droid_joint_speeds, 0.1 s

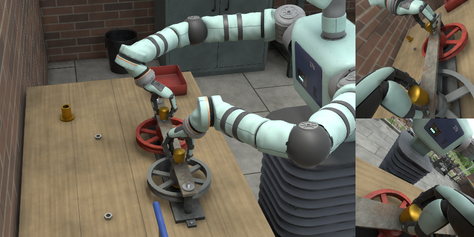R joints 86 38 -65 63 164 -128 -58, 516 -109 120, 0 0 -100, -87 50 0, 24, tips 12 20 104, 18 58 106, 3 56 105. L joints 88 65 -79 112 88 -55 44, 513 113 117, -1 1 -100, -72 70 1, 37, tips 12 -14 104, 18 -64 105, 3 -64 106. Torso joints 217. Base. Camera 760 1247 970, -18 -83 -53, -98 21 0

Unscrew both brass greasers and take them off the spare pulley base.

[0.00, 0.00, 0.00, 0.00, 0.00, 0.00, 0.00, 0.88, 0.000, 0.000, 0.000, 0.000, 0.000, 0.000, 0.000, 0.000, 0.000, -0.34, -0.31, 0.53, -0.87, 2.23, -0.72, -3.44, 0.56, 0.000, 0.000, 0.000, 0.000, 0.000, 0.000, 0.000, 0.000, 0.000, 0.000, 0.000, 0.000, 0.00]
